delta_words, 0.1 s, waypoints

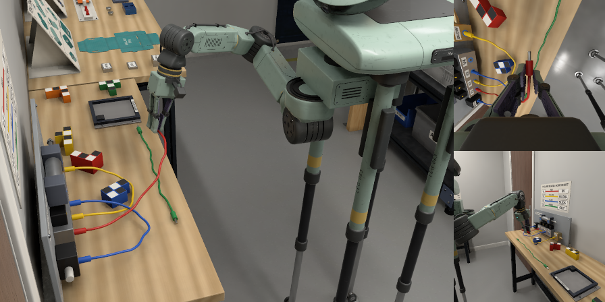R -176 810 1304, -24 95 -19, 80 30 52, 13. Base. Camera 973, 1 57 82, 100 -2 0

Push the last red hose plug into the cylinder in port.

R left 8 up 7 near 9 tipnear 3 ccw 6 tipleft 2 close 13 B500500500
